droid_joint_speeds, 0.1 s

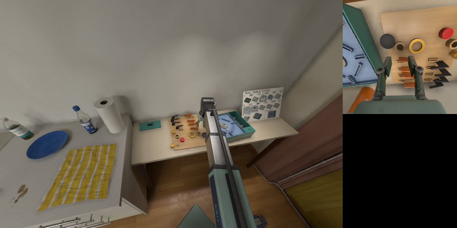R joints -44 94 125 125 0 -94 -11, 557 494 110, 0 -1 -100, -82 58 -1, 42. Torso joints 596. Base. Camera 10 231 789, 48 53 -70, 74 -67 0

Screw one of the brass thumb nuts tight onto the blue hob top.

[-0.30, -0.02, -0.056, -0.056, -0.02, 0.04, -0.57, 0.56, 0.000, 0.000, 0.000, 0.00]
